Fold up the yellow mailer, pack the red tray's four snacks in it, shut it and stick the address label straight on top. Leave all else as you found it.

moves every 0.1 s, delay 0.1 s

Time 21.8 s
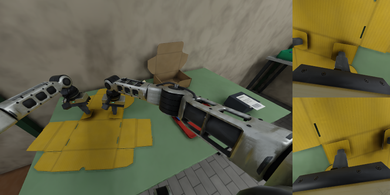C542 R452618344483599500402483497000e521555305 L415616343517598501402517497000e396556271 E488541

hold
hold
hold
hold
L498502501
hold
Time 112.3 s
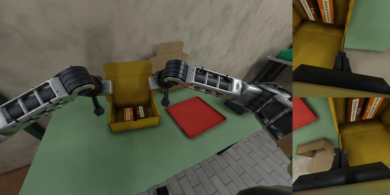C542 R511575350485570570403501478002e590553303 L453575340490570571401499486002e396558270 E488541

R502517483523509506500 L506517483524491503500
R504520483526504506500e508521486 L504520482526496504500e497522482
R505521484526501505500e509519485 L502522483526499505500
R504520487524500504500e506521484 L500521486523501506500
R504518490521499502500e504519486 L499519489520501506500
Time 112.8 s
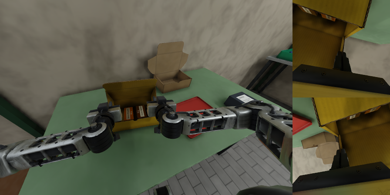C542 R511585341486528595401496487002e590565297 L456585331479528594403504477002e398571264 E488541

R504514494516498500500 L499515493515502506500
R503509497511498499500 L498510496510502505500
R502504499505499499500 L498505498
L499501499501500501500
L499501500
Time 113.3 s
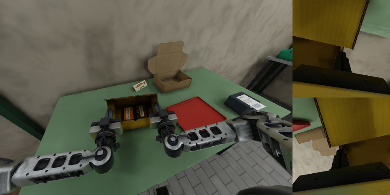C542 R513591338482507598402500482002e592571292 L456590328482507598402501482002e397576258 E488541

hold
L499500500500499500540
L499500500500499500540
R500499500 L499500500500499500540
L500500501500500500540
L500500501500500500533
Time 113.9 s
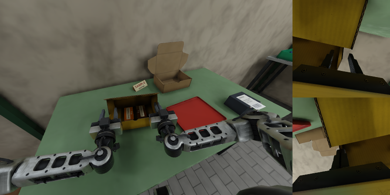C542 R513591338483508598402500483002e592571292 L456590327481507598402501481047e397576258 E488541

hold
Le501503497
Le502512487
Le504520479
L500500499e506523476
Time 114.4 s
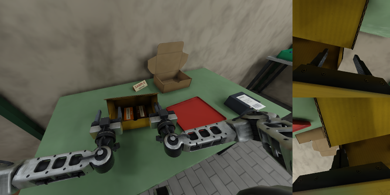C542 R513591338483508598402500483002e592571292 L456590328481507598402501481080e397578255 E488541

Le508523475
Le510522475
Le512521475
Le514520475
L500500500e516519474
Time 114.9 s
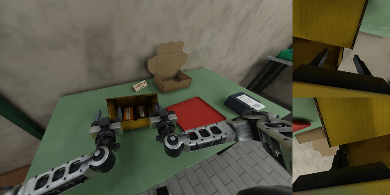C542 R513591338483508598401500483002e592571292 L456590328481507598402501481080e402591242 E488541

Le519519474
Le521518474
Le523517475
Le526515475
L498499492500501500500e519510472
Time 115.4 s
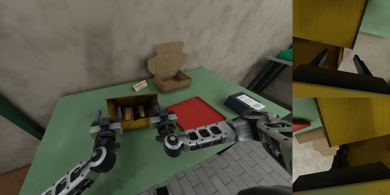C542 R513591338483508598401500483002e592571292 L456590328481507598402500481080e413601228 E488541

L492498474500502501500
L482497468501507502500e470485462
L469498482501515504500
L461497499500522505500
L464492515496525507500
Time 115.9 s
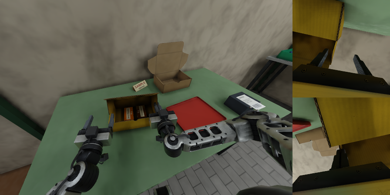C542 R513591338483508598401500483002e592571292 L448590318493506600400497493080e404596210 E488541

L472485525492526509500
L484482525491519508500
L496483520491511506500
L504485517491508505500
L504485516490507505500
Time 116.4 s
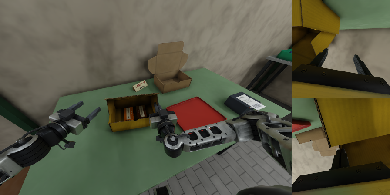C542 R513591338483508598401500483002e592571292 L436582329529520594406486532080e376564221 E488541

L504485517490507506500
L507483517490508506500
L510482516490509506500
L511482516489509507500
L514482515488510507500e506481532
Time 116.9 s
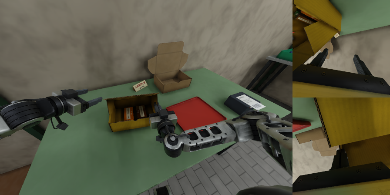C542 R513591338483508598401500483002e592571292 L440574338539540583414483548080e373548236 E488541

L527481509486515509500e512485539
L542480501483520512500
L552481493482522513500
L555484488483522513500
L555486487483522513500
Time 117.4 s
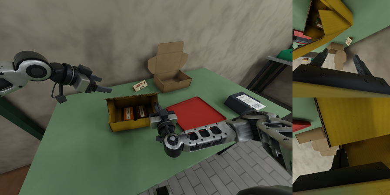C542 R513591338483508598401500483002e592571292 L457563341549569554437486576080e382537259 E488541

L555486487482522513500
L556488488483522513500
L554493489485520512500e563478539
L546507494489514508500e553489527
L534519498494507504500
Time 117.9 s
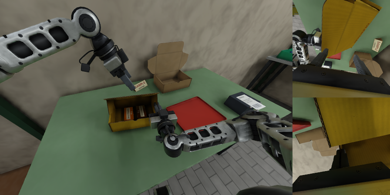C542 R513591338483508598401500483002e592571292 L487557334542591508475503597080e411525285 E488541

L518523496497503502500
L507521492
L502521492
L501524494
L500525498
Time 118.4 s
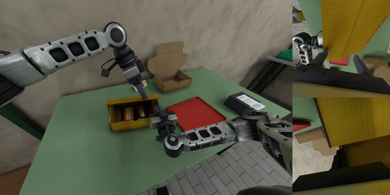C542 R513591338483507598401500483002e592571292 L497567331538593499482508598080e419529289 E488541

L499524502
L499522506
L498519507502499500500
L498511506
hold
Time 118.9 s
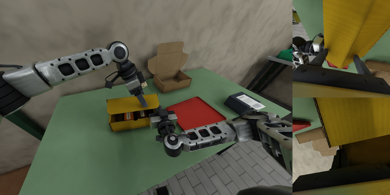C542 R513591338483508598401500483002e592571292 L497577331538592499482508598081e418535289 E488541

hold
hold
R500501501500500500500
hold
hold
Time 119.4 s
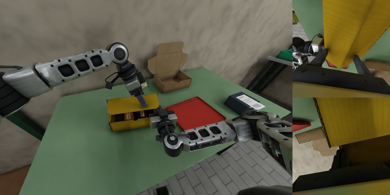C542 R513591339483508598401499483002e592571292 L497577331538592500482507598081e418535289 E488541

R500500500
hold
R500500500500500500522
hold
hold
hold
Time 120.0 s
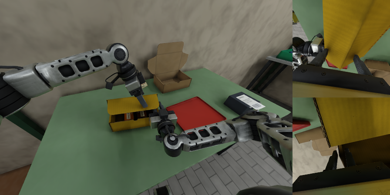C542 R513591338483507598402499483024e592571292 L497578331538592500482507598081e418535289 E488541

R502504492
R505509474
R513511468
R525509478499499500500e523493486
R526506496496496499500
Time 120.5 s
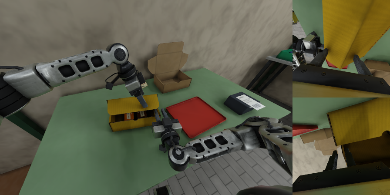C542 R517594328482508598402499482024e594574288 L497578331538592500482507598081e418535289 E488541

R511502515492491497500
R498499526490488496500
R493498527489487496500
R494498520491490497500
R497498510496495499500
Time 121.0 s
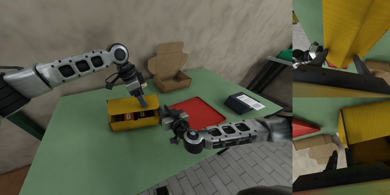C542 R520594337466524591406501465024e607560286 L497578331538592500482507598081e418535289 E488541

hold
R500501501
R500501501
hold
hold
R500501501
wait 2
R500509504
R500518507499501500500e495505504
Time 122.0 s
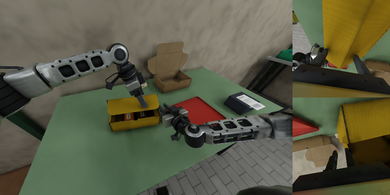C542 R520594338464526590407500462024e608557285 L497578331538592500482507598081e418535289 E488541

R500519505e493506504
R500517502 L498505504
R501517499 L498508508503500500500
L498513514505500501500
R503517498496500497500 L497514517
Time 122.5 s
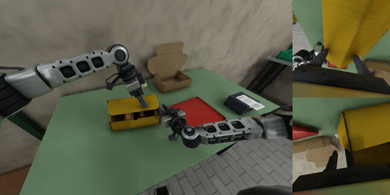C542 R519598341464522591407499463024e606560287 L497579332538592502482506598081e418536290 E488541

L497513516
L497513515499500500500
L497515514
L498515508504499500500
L499516503510499502500
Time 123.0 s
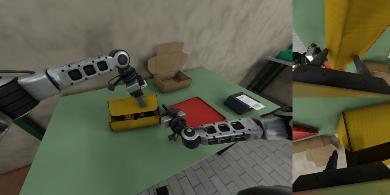C542 R519598341464521591407499463024e606560287 L496584338537593502483504598081e421538290 E488541

L500517500514499503500
L500517498516499503500
L500516497517500503500
L501514497515500502500e491501496
L500511497503500500500e496501498
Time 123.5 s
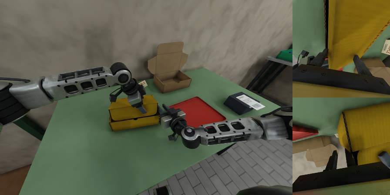C542 R519598341464521591407499463024e606560287 L497592336533591525483480596081e415540288 E488541

L500508499490499498500e503503501
L500508500486499497500e506506502
L500509500487500497500e506506502
L499507501489500498500
L499507501489500498500
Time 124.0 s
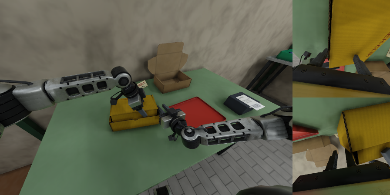C542 R519598341464521591407499463024e606560287 L497595334536592515483490598080e416542288 E488541

L499511502488499498500
L499514502487499498500
L499511502
L499506503497500499500
L499507503
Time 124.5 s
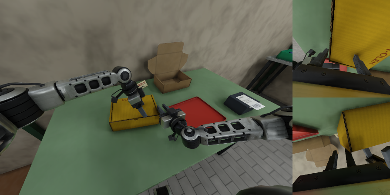C542 R519598341464521591407499463024e606560287 L497598334539592498483509598079e421545289 E488541

hold
hold
R503504498 L499497503
R505491498 L497487503
R518479498498500493500 L489476504500499502500
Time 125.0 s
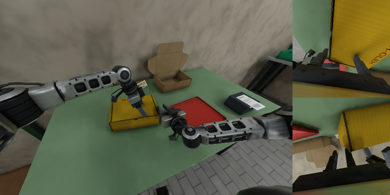C542 R520597340464524590407499463024e607559286 L497597334539592497483510598080e421544288 E488541

R532475498502500489500 L478470503501500504500
R547483497504500485500 L465476508502500506500
R558492496505500482500 L456485513502500508500e486482496
R562496495506501480500 L453489514502501510500
R563497495507501480500 L456490514503501510500
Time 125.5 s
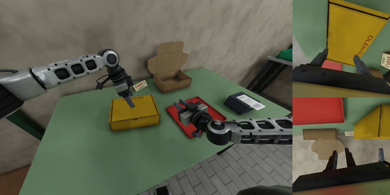C542 R543588338471528592410525464024e620545271 L480585338528596500482506598080e415536287 E488541

R563497496506500480500 L463493512503500508500
R563497496506500480500 L472494509502500506500
R563497495506501480500e504476458 L485497504
R563497495506501480500 L495500502500500502500
R562496496507501481500 L500501500500500501500
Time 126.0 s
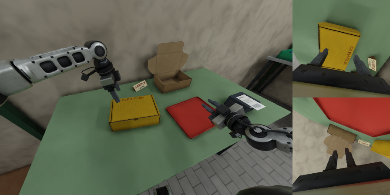C542 R578587335482526595427561470024e627528245 L465581343518598503482500598080e410532285 E488541

R562498495506501481500 L501500500
R562497495506500480500
R562496495506500480500
R562497496506501480500
R562497496506501480500
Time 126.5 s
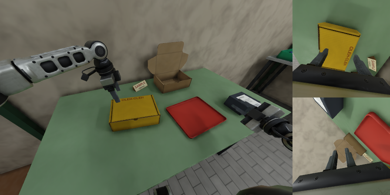C542 R613585332492520598455587479024e626520232 L465581343517598503482500598080e410532285 E488541

R562496495506500480500e500501500
R561496495506500481500
R556497496506501482500
R550498497505501484500
R543497497505501486500
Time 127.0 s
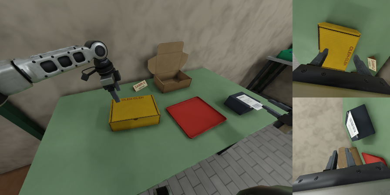C542 R645583329498511599490599489024e626520233 L465581343517598503482500598080e410531285 E488541

R534498497504501489500
R519499499502501494500
hold
R501500500500500500500
hold
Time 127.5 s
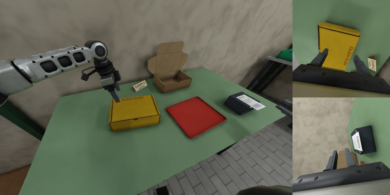C542 R657582328499507600503600493024e627523238 L465581343517598503482500598080e410531285 E488541

R500500500
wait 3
R500500499
hold
hold
R500500500
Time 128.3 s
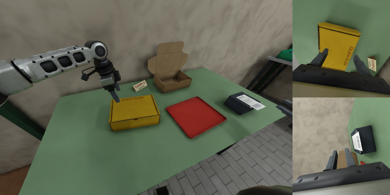C542 R657582328499507600503600493024e627523238 L465581343517598503482500598080e410531285 E488541

hold
R501507501 L500500500500500500460
R501520503 L500500500500500500460
R501532505 L500500500500500500460
R501537506 L500500500500500500460
R500533511 L500500500500500500462
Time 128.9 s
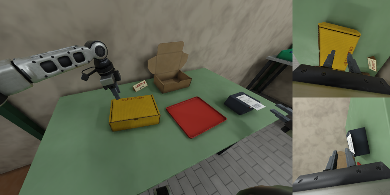C542 R658592329499507600503600493024e627528244 L465581343517598503482500598024e410531285 E488541

R500524519
R500514522
R500506519
R500501513
hold
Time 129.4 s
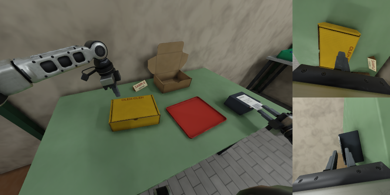C542 R658601339499507600503600493024e626538257 L465581343517598503482500598000e410531285 E488541

R500500501
hold
hold
R500500500500501500476
hold
hold
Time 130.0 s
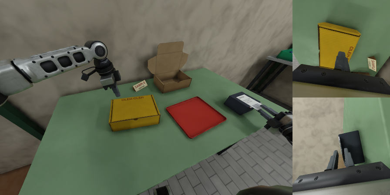C542 R658601340500507600502600493004e625539258 L465581343517598503482500598000e410531285 E488541

hold
hold
hold
hold
R504494490
R508485480
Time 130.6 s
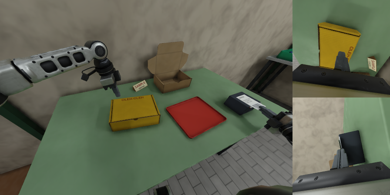C542 R658600339500507600502600493000e626538256 L465581343517598503482500598000e410531285 E488541

R510470473
R508458480
R502455503500499500500
R492458525
R475469531500500500500
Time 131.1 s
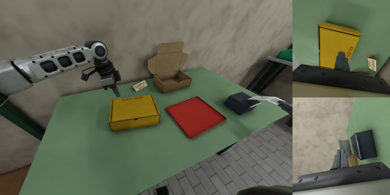C542 R661582334500507600503600493000e627527243 L465581343517598503482500598000e410532285 E488541

R458481525500501500500
R447491514501502500500
R442497505e499500483
R439500500500501500500
R439500499500502500500 L500500500
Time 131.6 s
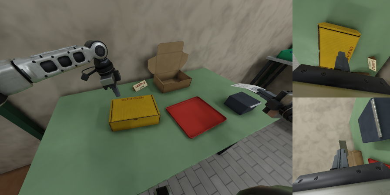C542 R635574343502506600502600494000e627523235 L465581343517598503482500598000e410531285 E488541

R439501499
R439501500500501499500
R440501500500502499500
R440501500
R440501500500501500500
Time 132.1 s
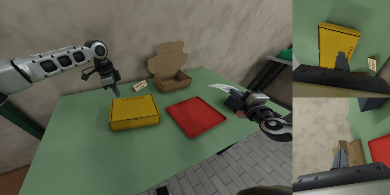C542 R601574343506506600502600493000e627525238 L465581343517598503482500598000e410531285 E488541

R440501500500502500500
R440500500
R440500500500502500500
R440500500500502500500e479531559
R439500500
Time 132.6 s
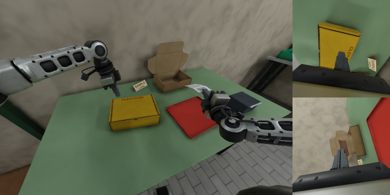C542 R568574343509507599501600493000e625538261 L465581343517598503482500598000e410531285 E488541

R439500500500502499500
R440501499
R440500500500502500500e444530550
R439500500e438525544
R438499499501502500500e435527534
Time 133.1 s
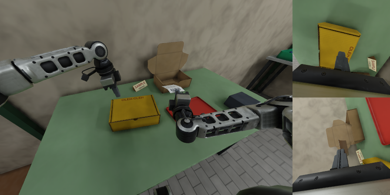C542 R534575343513507599502600493000e601556293 L465582343517599503482500598000e410532285 E488541

R438499499e436536517
R439500499500501501500e438543502
R440501497500501501500e438543492
R444504489500501500500e440540484
R451508479500501500500e447536475
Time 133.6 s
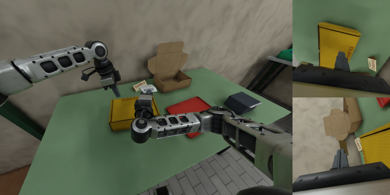C542 R501575342517507598502600493000e566576301 L465581343517598503482500598000e410532285 E488541

R469518469e466537466
R485526465e485536460
R489527476e492530462
R487523491e491520470
R491514498e494510483
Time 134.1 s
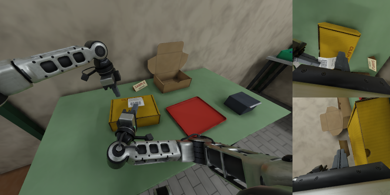C542 R487586329517507598502600493000e549595283 L465581343517598503482500598000e410532285 E488541

R497505500
hold
hold
R500506497499500500500e501505492 L516506506
R500512494498500500500e500510482 L532512512500499500500
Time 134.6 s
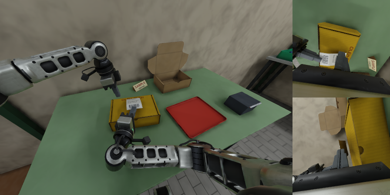C542 R486589329517507598502600493000e547598279 L466582343517598503482500598000e410532285 E488541

R501516495497500499500e500511479 L539518514
R500516498497500499500e501508481 L536523513
R500510500e500505489 L524530508
R500503500499500500500 L511532504
L503527502
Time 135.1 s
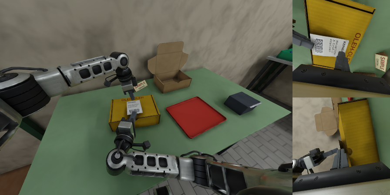C542 R486596327517511598502599489000e547602270 L482594349517599503482500598000e427537291 E488541

L501519501
L501510500
hold
L500509501
hold
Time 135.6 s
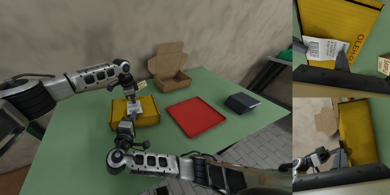C542 R486596327517511598502599488000e547602270 L483599349517599503482500598000e429541292 E488541

hold
R500500500500500500512
hold
hold
hold
